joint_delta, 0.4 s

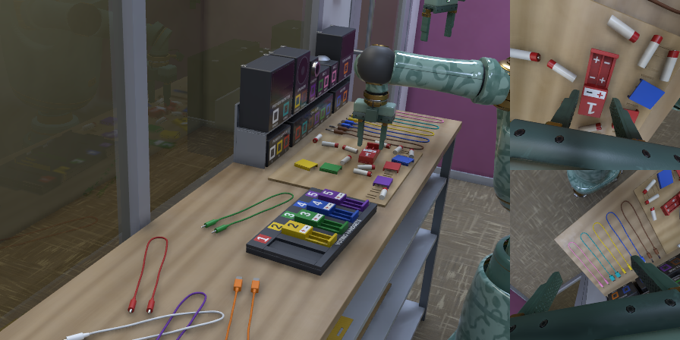R joints 140 38 -105 99 -99 117 -151, 480 -185 1109, 0 0 -100, 19 98 0, 110. L joints 111 39 -112 110 116 -86 -158, 474 171 854, 0 0 -100, -95 -31 0, 50. Torso joints 244. Base. Camera -379 1810 1555, 56 -73 -40, -78 -62 4

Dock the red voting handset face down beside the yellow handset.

R500500500500500500500500 L483499500491481510496500 B500500500
